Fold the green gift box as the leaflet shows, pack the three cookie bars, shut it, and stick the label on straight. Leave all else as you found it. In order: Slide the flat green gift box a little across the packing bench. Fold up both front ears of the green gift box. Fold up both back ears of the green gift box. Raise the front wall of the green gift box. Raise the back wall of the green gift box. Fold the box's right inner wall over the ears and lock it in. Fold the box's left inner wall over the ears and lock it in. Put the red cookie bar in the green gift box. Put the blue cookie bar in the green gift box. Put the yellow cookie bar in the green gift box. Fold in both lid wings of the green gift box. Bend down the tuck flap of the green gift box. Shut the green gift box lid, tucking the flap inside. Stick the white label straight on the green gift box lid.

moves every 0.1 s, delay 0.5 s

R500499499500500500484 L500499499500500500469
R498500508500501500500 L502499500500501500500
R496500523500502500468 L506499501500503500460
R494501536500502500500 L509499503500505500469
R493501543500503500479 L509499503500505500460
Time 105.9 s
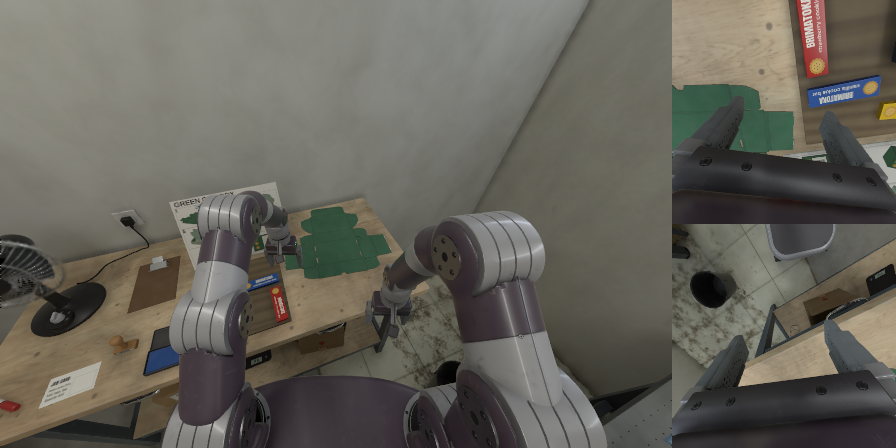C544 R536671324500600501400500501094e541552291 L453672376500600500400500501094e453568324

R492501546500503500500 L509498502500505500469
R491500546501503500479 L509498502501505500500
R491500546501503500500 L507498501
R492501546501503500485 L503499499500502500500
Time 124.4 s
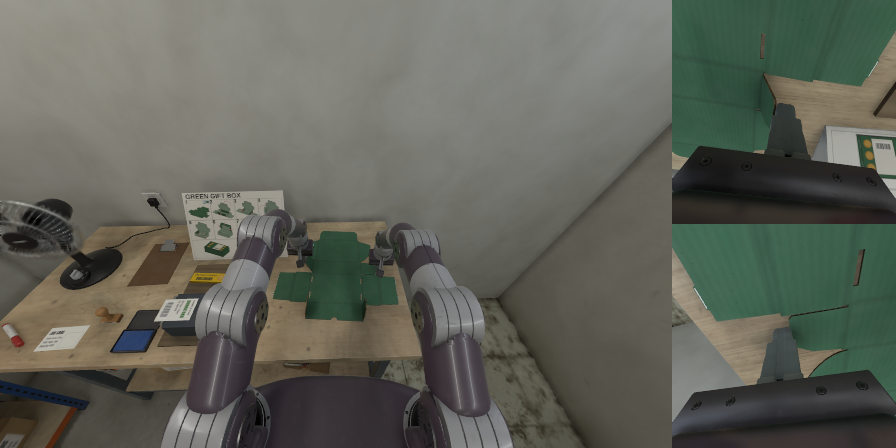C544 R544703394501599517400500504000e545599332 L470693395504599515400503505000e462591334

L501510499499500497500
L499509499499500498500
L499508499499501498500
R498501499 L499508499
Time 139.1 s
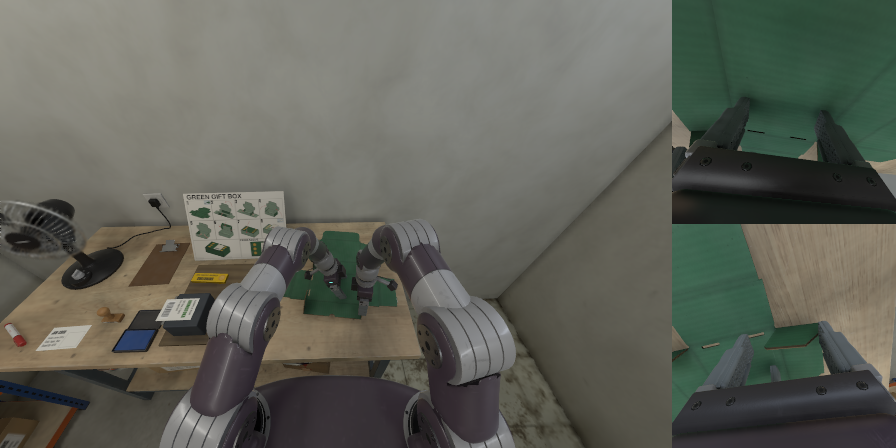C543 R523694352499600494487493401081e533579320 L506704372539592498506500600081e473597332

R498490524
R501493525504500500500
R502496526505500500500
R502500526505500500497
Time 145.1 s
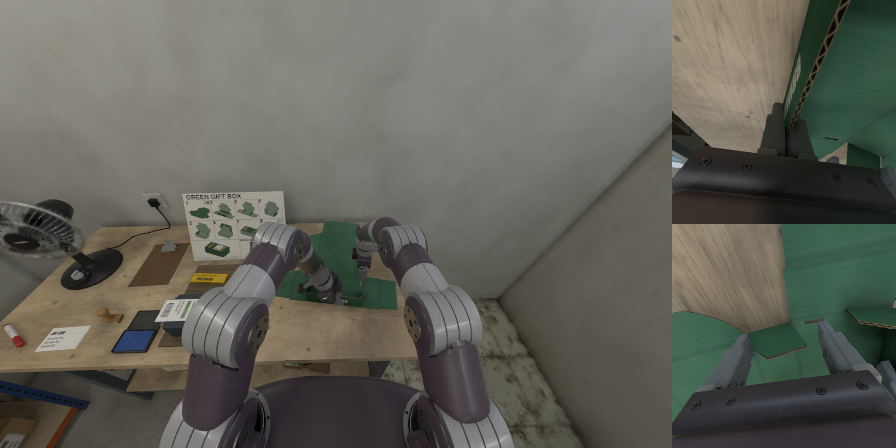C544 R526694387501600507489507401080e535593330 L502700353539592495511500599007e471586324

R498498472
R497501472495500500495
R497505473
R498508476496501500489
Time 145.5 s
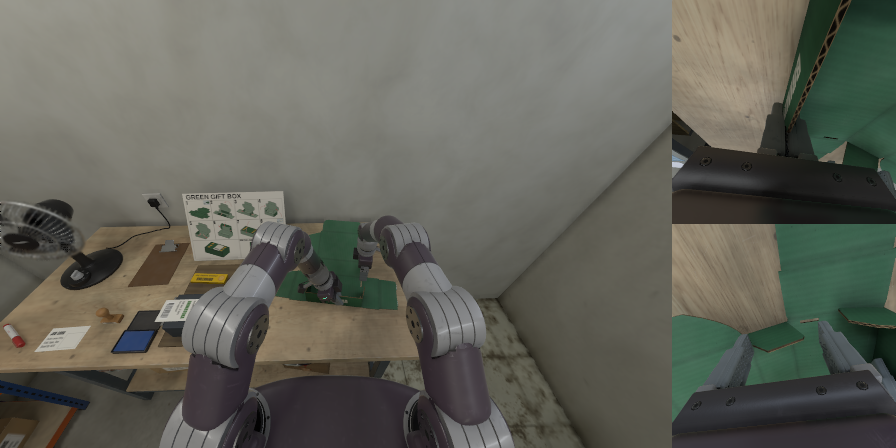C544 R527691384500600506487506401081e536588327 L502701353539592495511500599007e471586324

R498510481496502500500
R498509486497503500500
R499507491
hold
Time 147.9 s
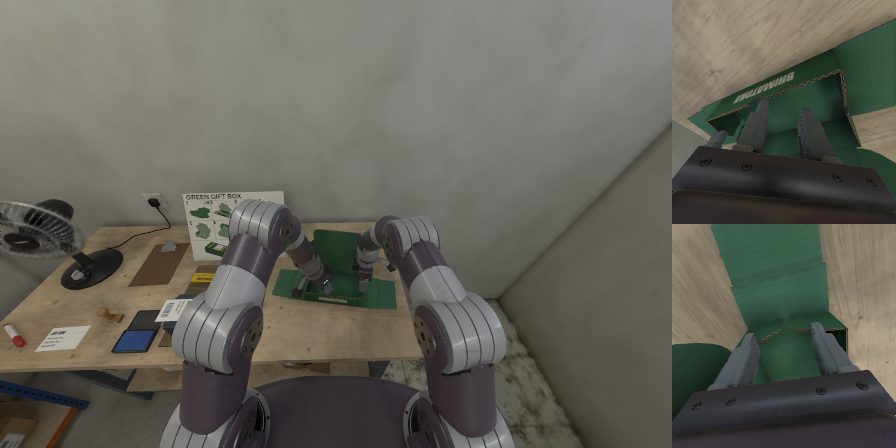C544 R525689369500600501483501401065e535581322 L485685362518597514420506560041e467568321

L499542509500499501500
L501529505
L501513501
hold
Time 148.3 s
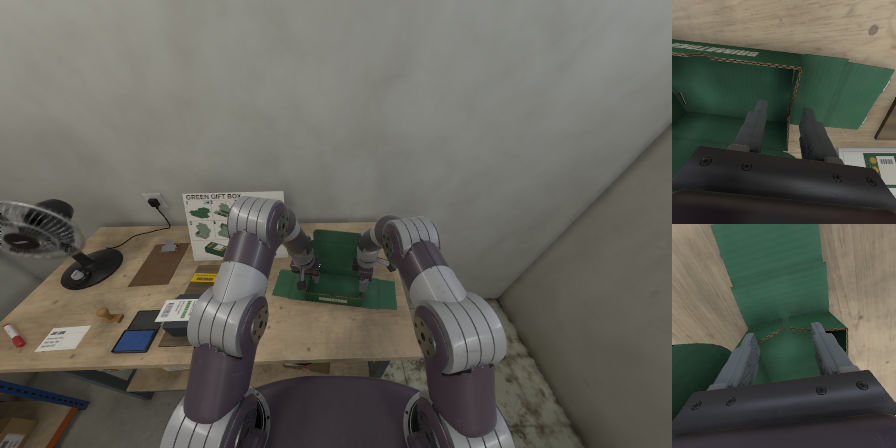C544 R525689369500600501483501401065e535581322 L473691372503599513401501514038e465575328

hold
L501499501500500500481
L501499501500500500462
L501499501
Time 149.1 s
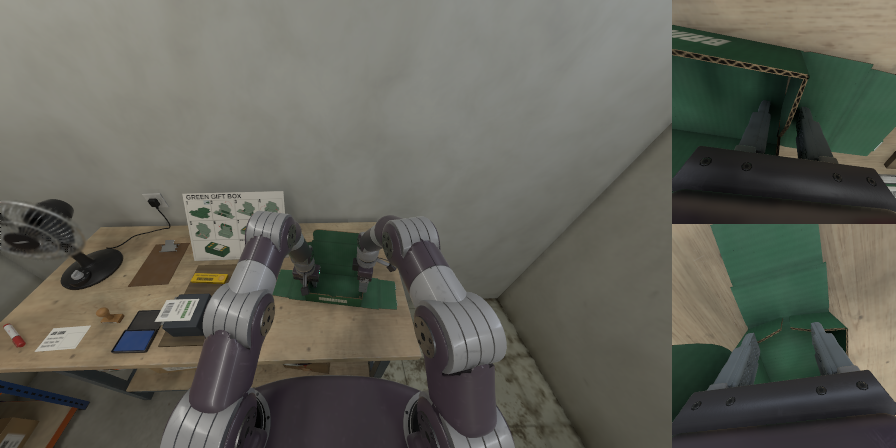C544 R525689369500600501483501401065e535581322 L472704375502599513401500513007e466586333

L501501500
L501501500
hold
hold
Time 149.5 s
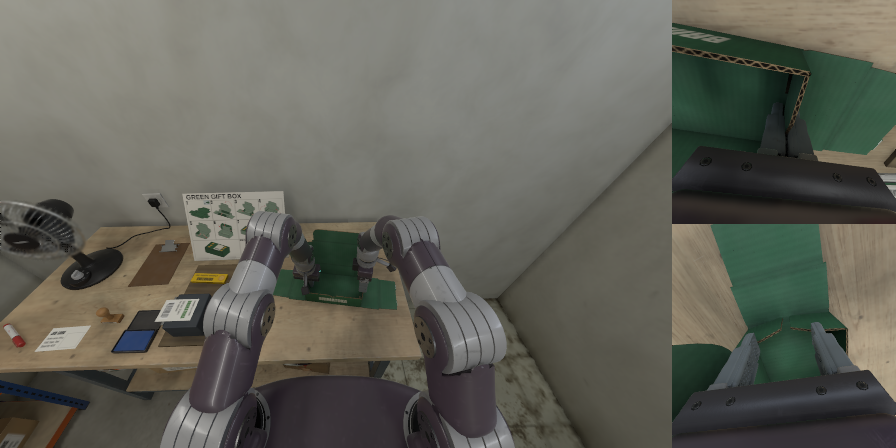C544 R525689369500600501483501401065e535581322 L472704375501599513401500513006e466586333

hold
R501503497498508501500
R500498497498516503496
R499494497498519504500 L501499499
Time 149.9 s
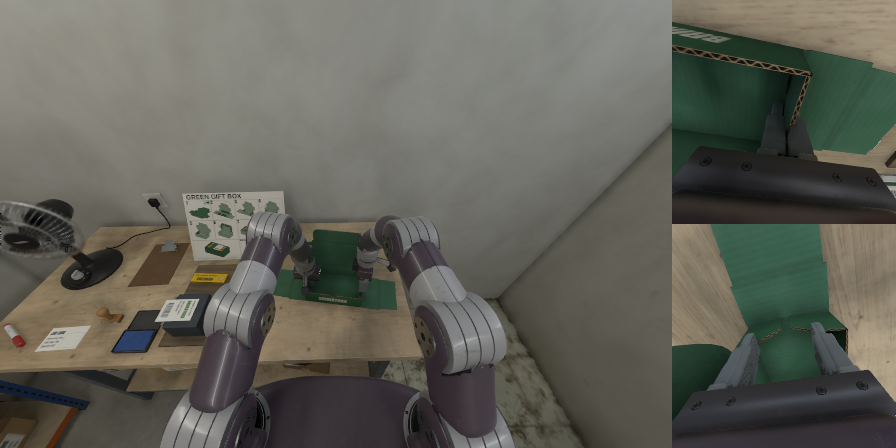C544 R525689369500600501483501401065e535581322 L472704375502599513401500513006e466586333

R500490497498520504494
R502489497498522504500
R506490497499527505481
R515493495498536507500
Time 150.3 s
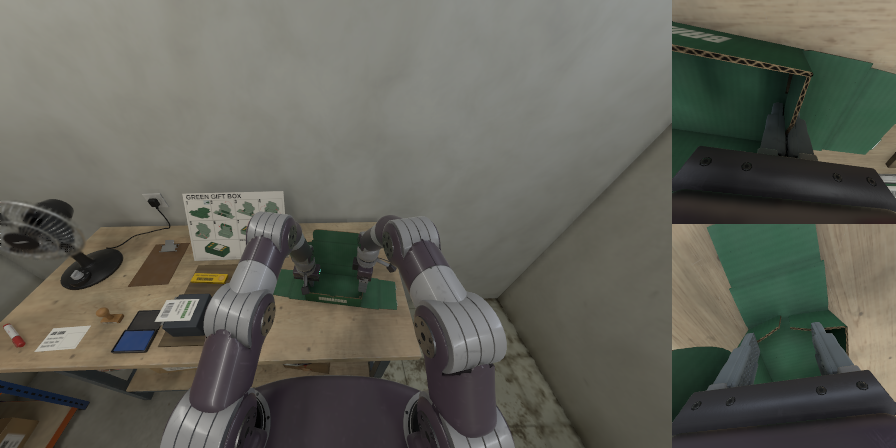C544 R525689368498600500472500404061e535580321 L472704375502599513401500513006e466586332

R524496494497545508481
R529497493497549509500 L500499499500500498500
R529497493497549509484 L500499499500500495500
R529499493497547510500 L500499499499500494500
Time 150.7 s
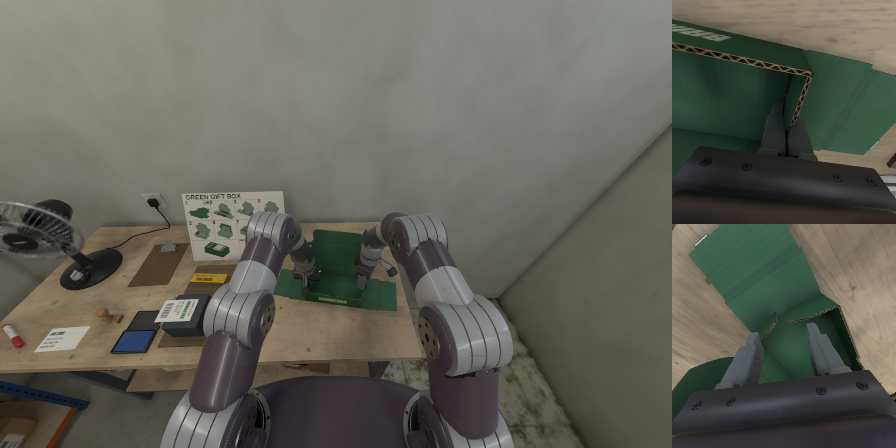C544 R527684367490600500437494423036e538577320 L472704375502599513401500513006e466586332

R529503493498542511500 L500499499499501494500
R535509494501526515500 L499499499499500494500
R541514495505510518500 L499499499500500494500
R543519495507503521500
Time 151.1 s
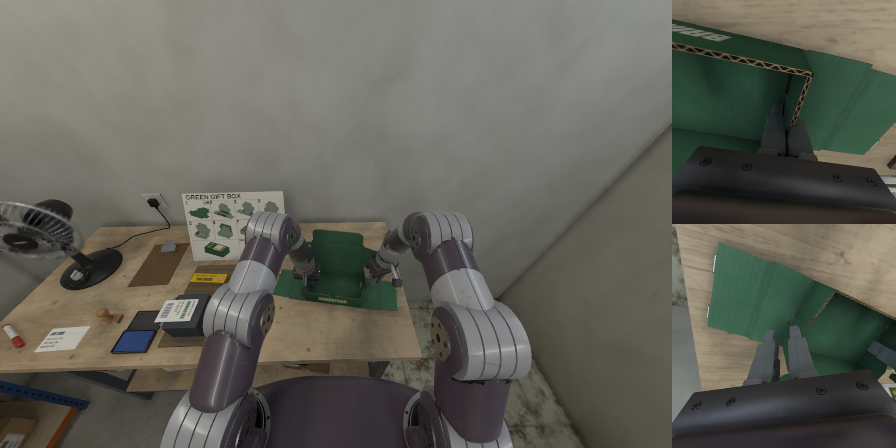C544 R537683365480598506405482474000e548574317 L472704375505599513401503513006e464586332

R540523496508502521500
R525529498506502516500
R505531500504501509500
R485520501502500504500
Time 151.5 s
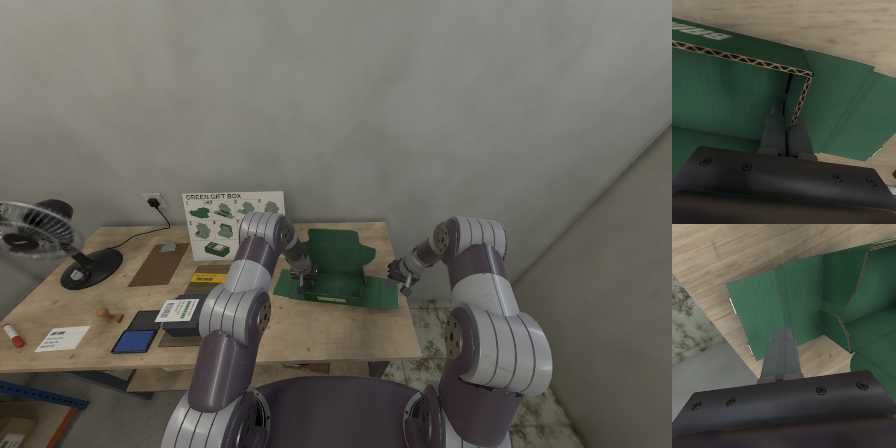C544 R552687363463591517409461513000e564578314 L472704375513598512402512513006e461586333

R474505502 L498499499500500500500
R475490501499499499500 L498499499500500503500
R481479501 L500499498501500506500
R483473501498499500500 L501500498501500507500
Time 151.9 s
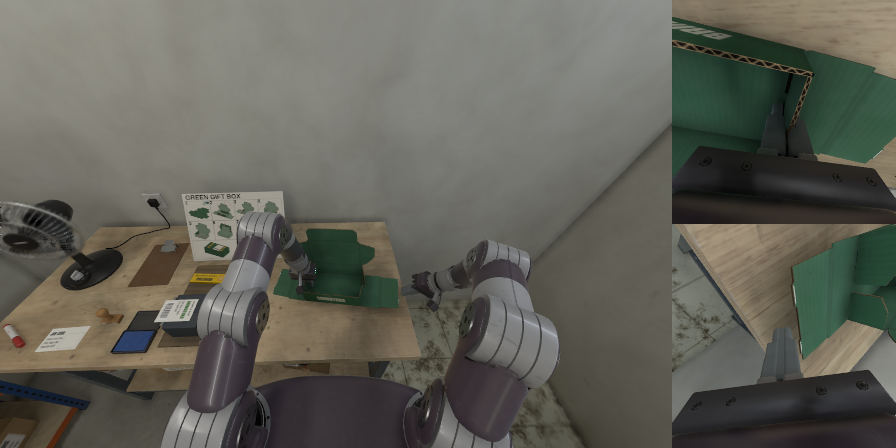C544 R563699363443578526422439511000e578595315 L472704375514598512402512513006e460586333

R480471502498498500500 L502500499501500507500
R473472503498498500500 L501502500501500505500
R467476503497498497500 L500504500
R466484503495497489500 L499504499
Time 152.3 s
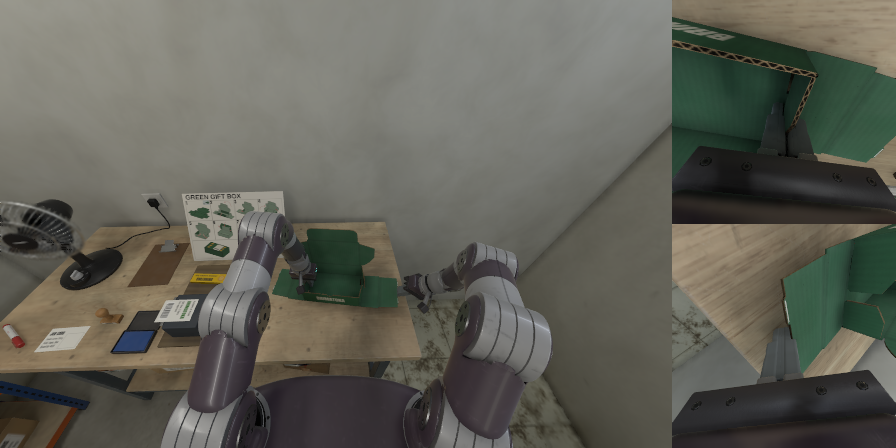C544 R555696364442578525422439511000e574592316 L472704374509599512401508513006e463586333

R469491503493497481500
R474495503492498476500
R478498503492498475500
R481500503492498475500
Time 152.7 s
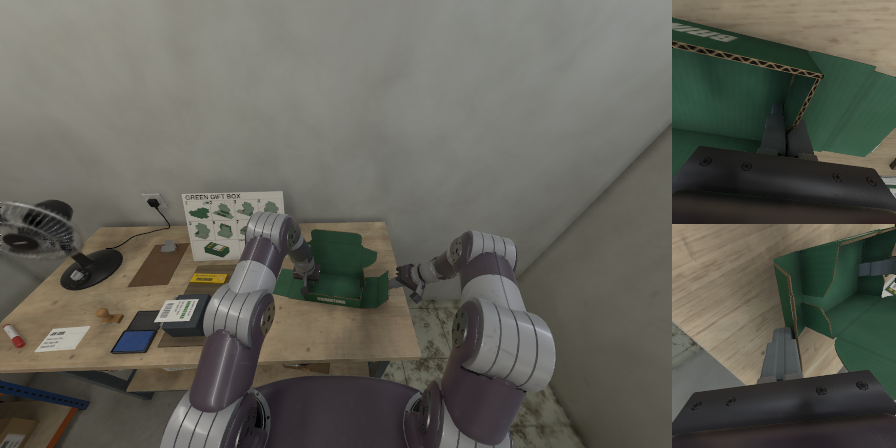C544 R542685365445581520419443511000e565582315 L472704375504599513401502514007e465587333

R482501504492498477500
R481501504494499481500 L499504498
R482500503497500487500
R488499502499501493500
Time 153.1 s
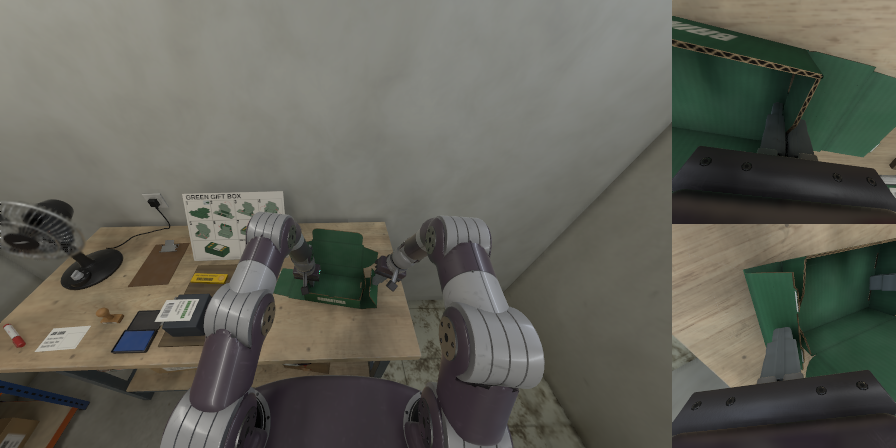C544 R532683367475597508404474513000e548574318 L472704375503599514401501513006e465587333

hold
hold
hold
R500499499
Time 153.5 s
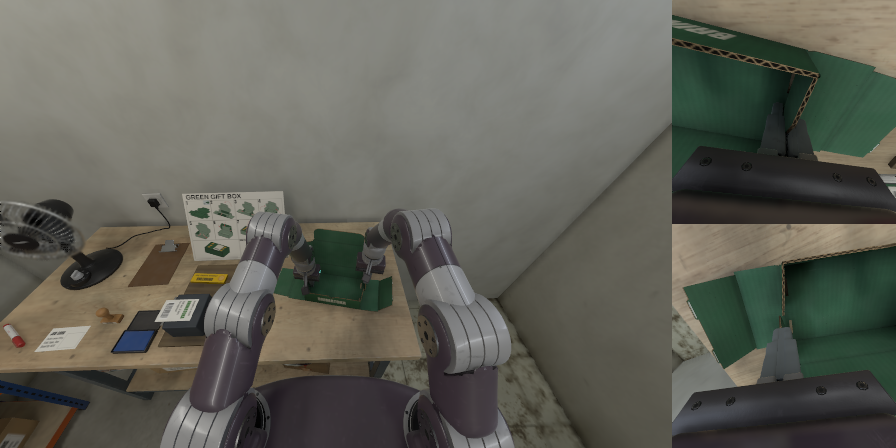C544 R525684368498600500401498513000e535575321 L473704375502599514401501513006e466587333

hold
R499499498
hold
hold
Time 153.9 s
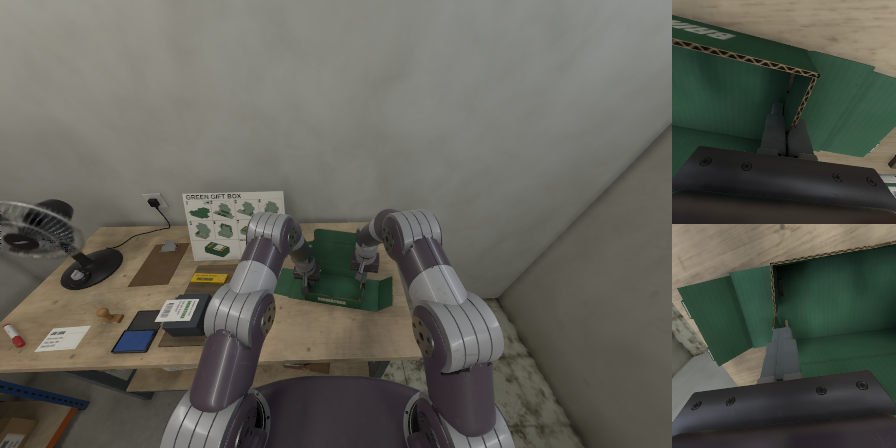C544 R524684368500600500401500514000e534576321 L472704375502599514401501513006e466587333

R500499499
hold
R502500499501500500500
R512503497504501499500
R521507494508502499500
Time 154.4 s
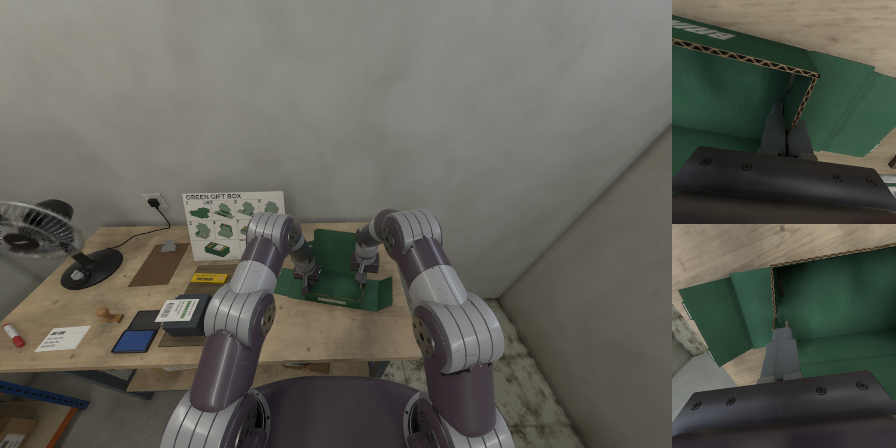C544 R523683368500600500401500514000e533576321 L473704375502599514401501513006e466587333

R520516494507503499500
R513524497505502499500
R505528499
R500527500
R493517502
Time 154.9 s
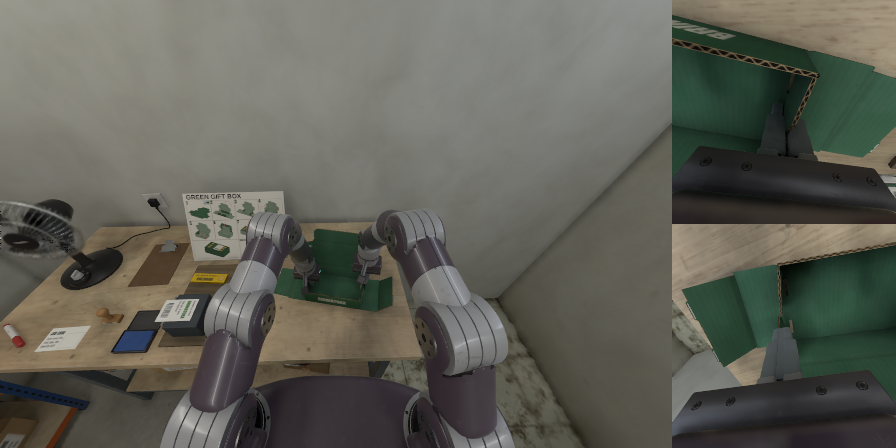C544 R528685367501600506401500516000e536574320 L473704375502599514401501513006e466587333

R487507502
R484501502
R486501502
R496499501
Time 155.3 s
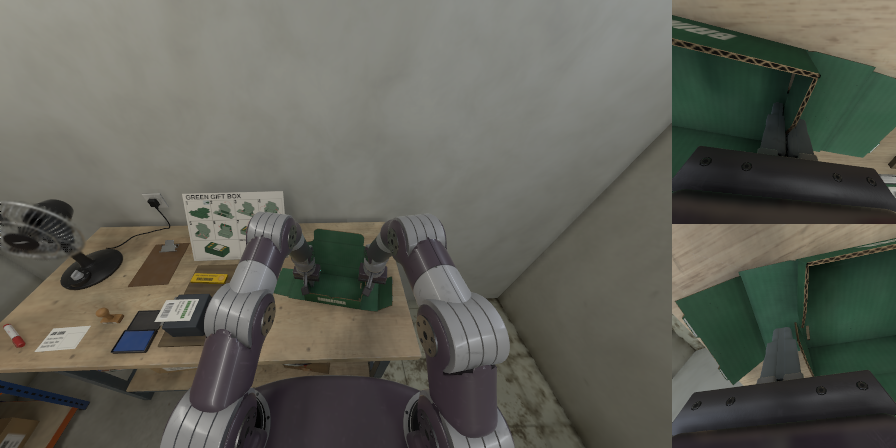C544 R531696366502599510402500517000e536581323 L472704375502599514401501513006e466587333

R506495499
R510488497
R509481496
R506471496
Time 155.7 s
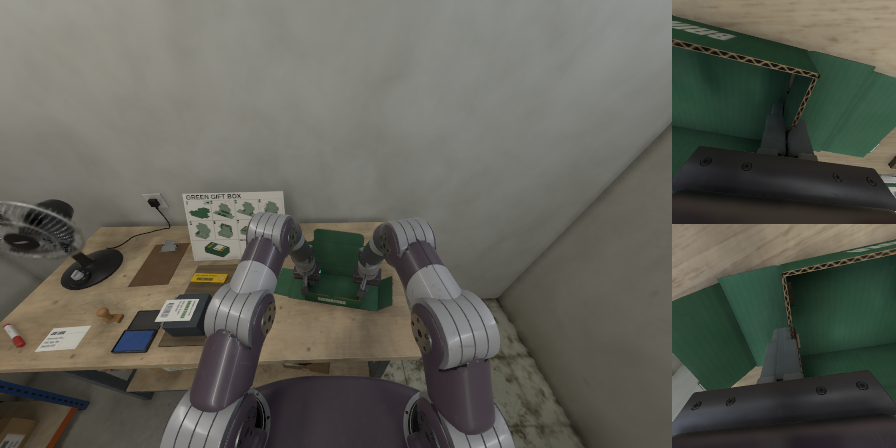C544 R526698368502599511402500517000e533583324 L473705376502599514401501513006e466587333

R503466496
R501477498500500500500
R500491499
hold
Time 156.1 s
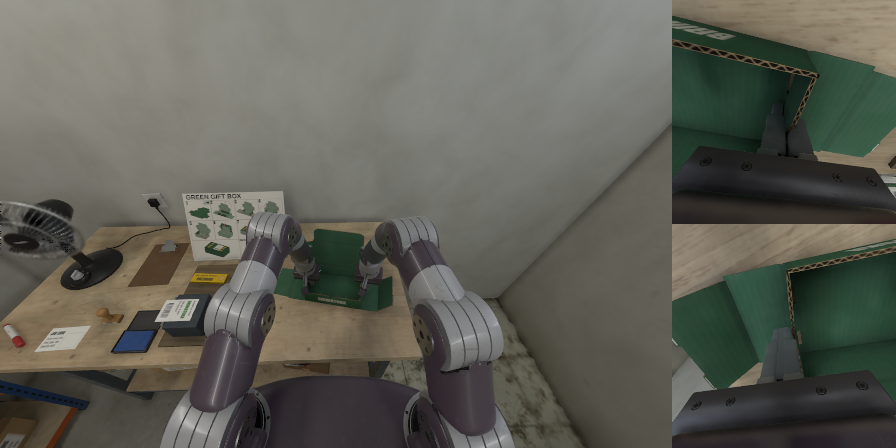C544 R529694367502599511402500517000e535579322 L472704375502599514401501513006e466587333

hold
R511488496500500504500
R524477492501500508500
R537477490501500511500
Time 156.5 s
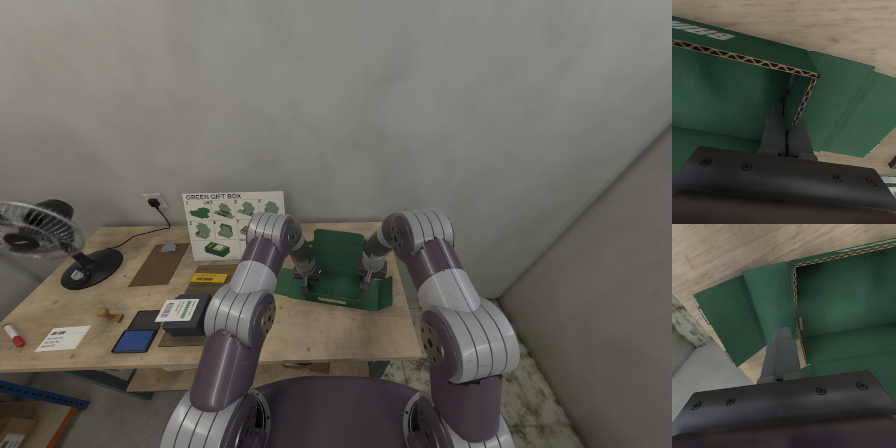C544 R530684366502599511402500517000e536572318 L472704375502599514401501513006e466587333

R544485490501500512500
R546495491501501513500
R543505492502501515500
R531521493506501521500 L499503498499500498500
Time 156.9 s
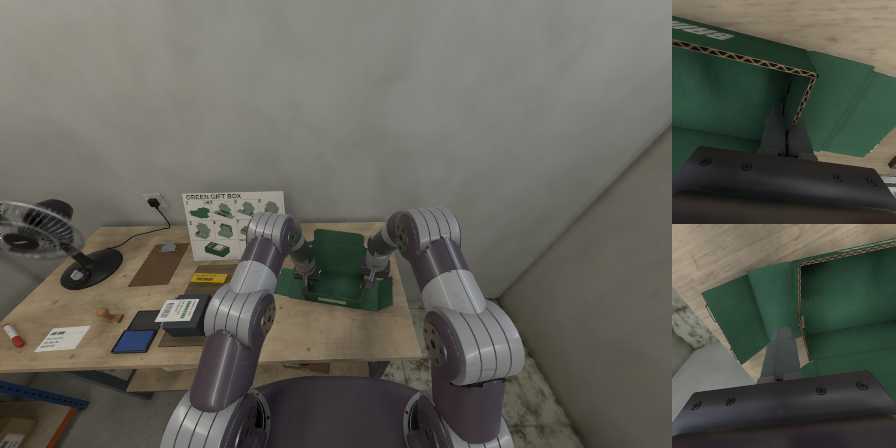C544 R535680364496599511402494517000e542568315 L473705375502599514401501513006e466587333

R518535495510502526500 L499502498499500496500
R507541499511503524500 L499502498499500494500
R498540500509502518500 L499501498499500494500
R488534501505501511500 L499501498499500494500
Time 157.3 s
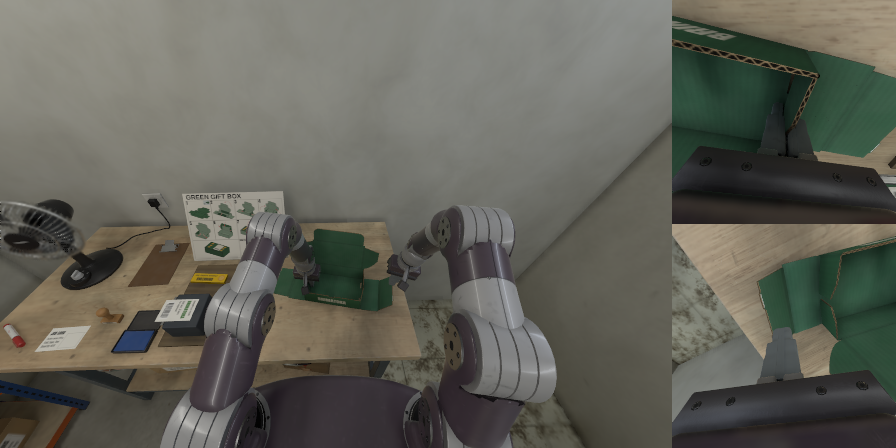C544 R555678361473595515406470518000e558567311 L472704375503599514401501513006e465587333

R479527502502500505500 L499500498499500494500
R472515503500499502500 L499500498499500496500
R468505503499499500500
R467499504498499500500 L499501499500500502500
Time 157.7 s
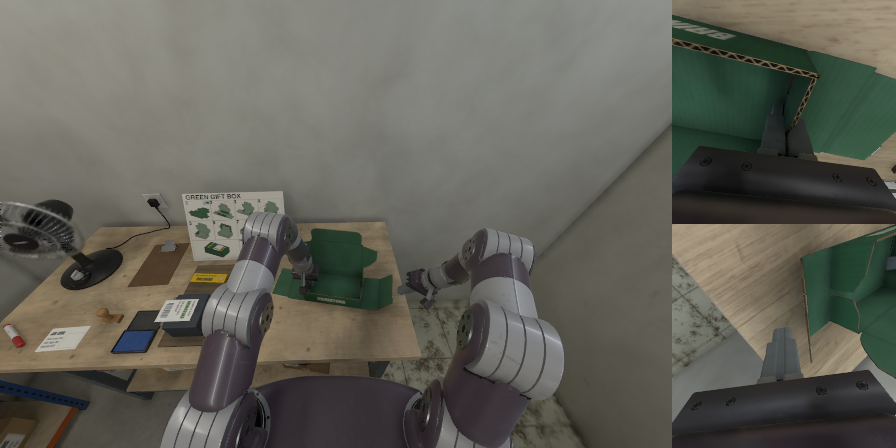C544 R558693360447581527420443515000e574586313 L472704375509599513401507513006e462587333

R468496504498498500500 L499501499500500504500
R473490504498498498500 L500501498501500506500
R479483503497498495500 L501501498501500506500
R483479501495498488500 L501502499501500505500
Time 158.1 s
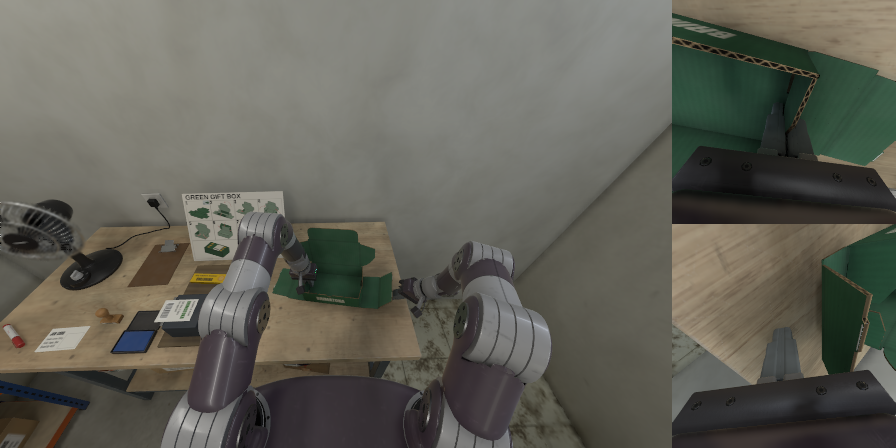C544 R546701362443578527422438514000e570594317 L472704375513598512402512513006e461587333

R485478501492497480500 L500503499501500504500
R486477501491497476500 L500503499
R487477502491498475500
R486480503491498476500
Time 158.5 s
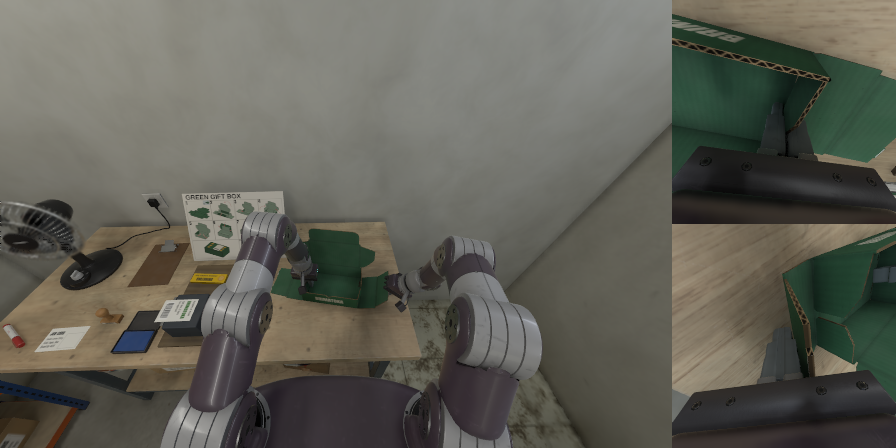C544 R537697363445580523420441514000e561589318 L472705375506599513401504513007e464587333

R484484505491499478500
R483490505494499482500
R483495504498500487500
R488498502500500493500
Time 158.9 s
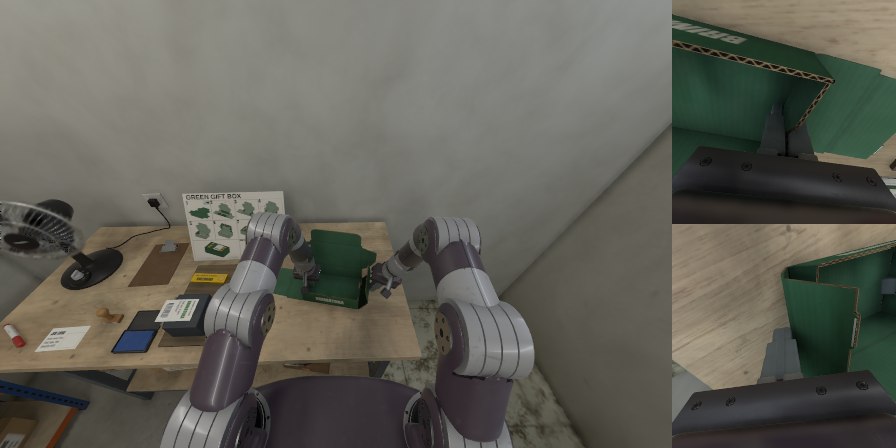C544 R531688364473596510406471517000e547575320 L473705375503599513401501513007e465587333

hold
R500499500
hold
hold
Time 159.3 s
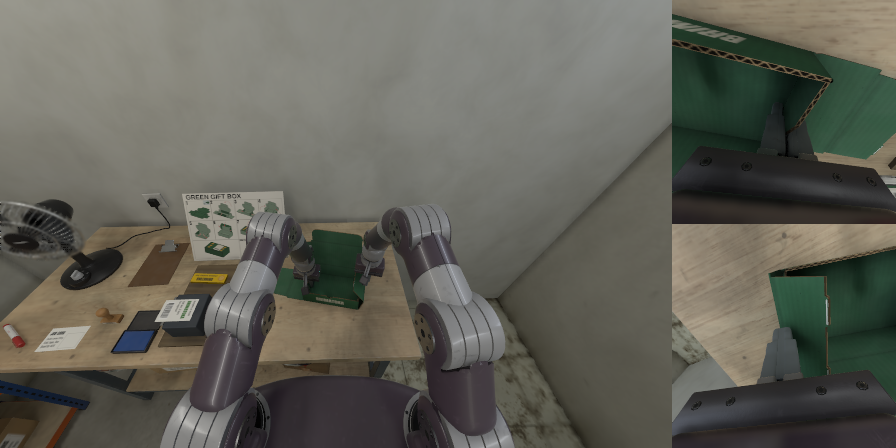C544 R523684366500600501402499518000e534573321 L473705375502599513401501513007e466587333

hold
R500500500
R500500500499500500500
hold
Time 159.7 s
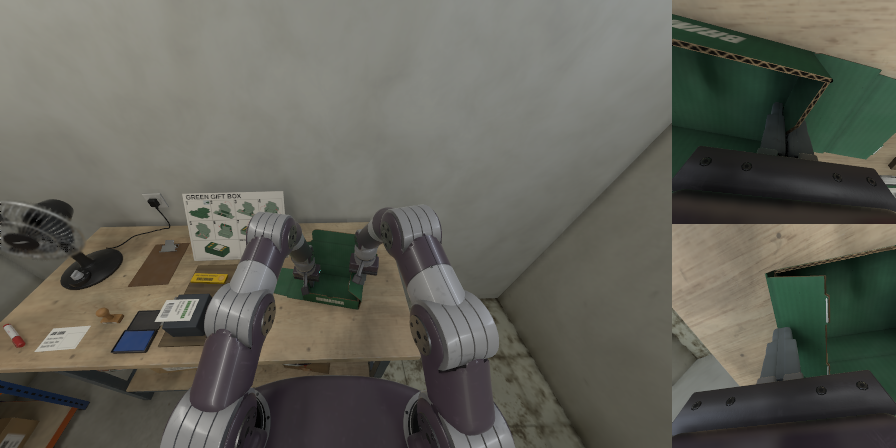C544 R523683366500600501402500518000e533573321 L472705375502599513401501513007e466587333

R500500500
hold
hold
R499501499501500500525
R498502499500500500540
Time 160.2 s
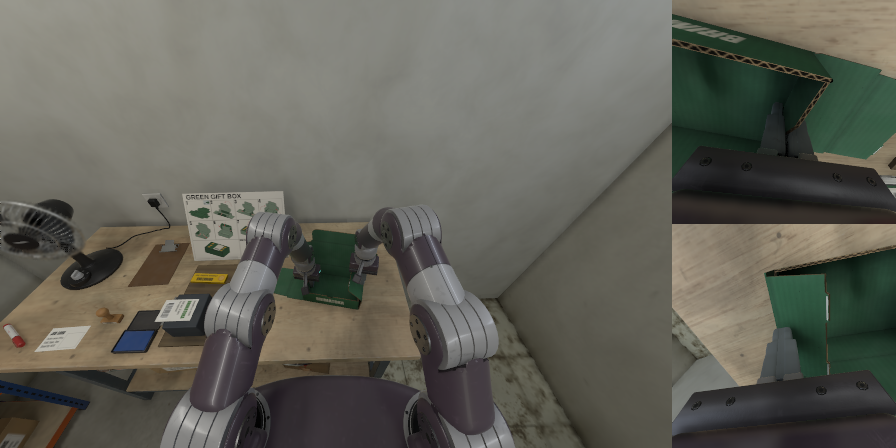C544 R523683366500600500402500518000e533574322 L472705375502599513401501513007e466587333

R498503498500501500540
R497504499500501500512
R497508498
R498511499
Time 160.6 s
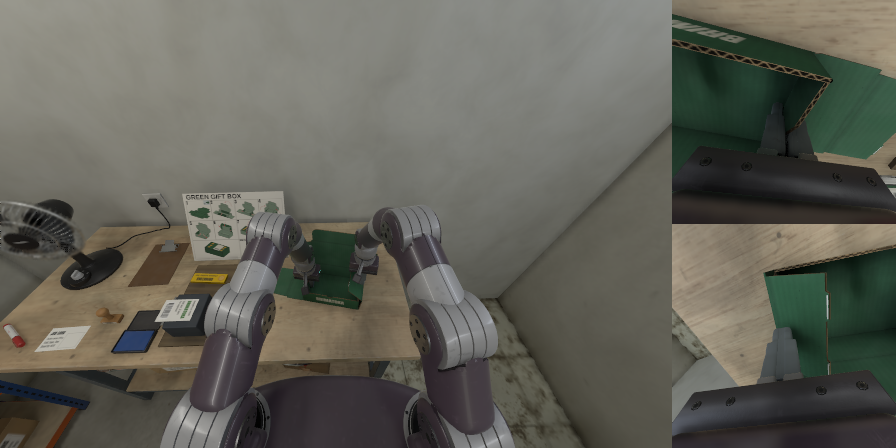C544 R523684366500600501402500518021e533574322 L472705375502599513401501513007e466587333

R499512499
R499511499
R499507499
hold
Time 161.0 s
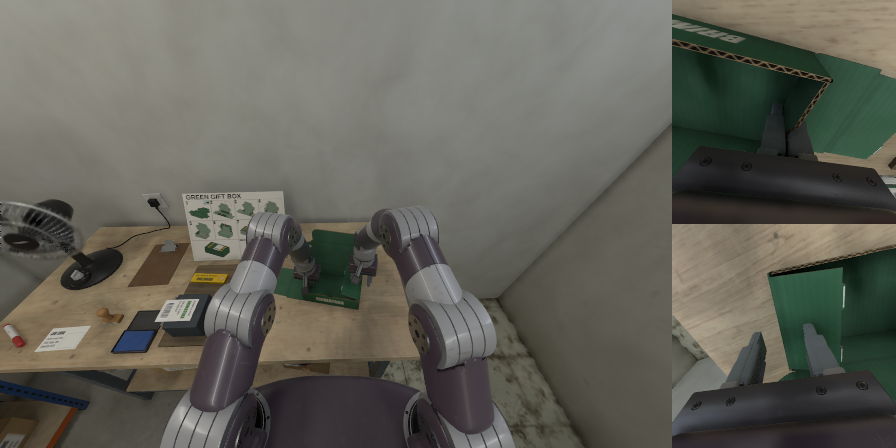C544 R522686366500600500402500519048e532575322 L472705375502599513401501513007e466587333

R500501499
hold
R500502499500500500493
R501512499
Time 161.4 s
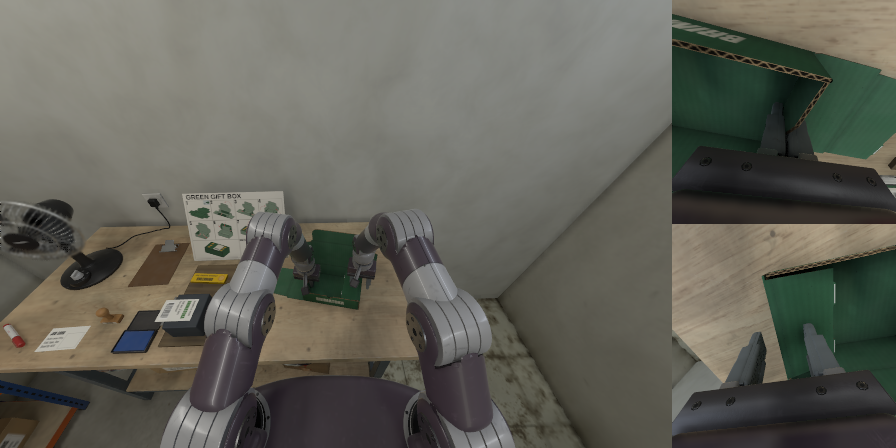C544 R521690366500600500402500519048e531578324 L473705375502599513401501513007e466587333

R502523499500500500489
R503528498
R502527498500500500492
R502516498
R504506498499500499485
